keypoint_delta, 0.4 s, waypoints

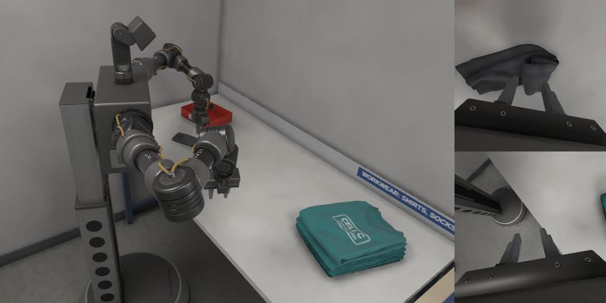R 13 775 956, -6 94 33, 98 0 18, 39. L -86 964 1687, 2 100 -3, 55 -4 -83, 48. Base. Camera 1046, 3 53 84, 100 -6 0

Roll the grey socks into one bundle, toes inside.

R500500500500500500500500500 L547515428445512584450453585
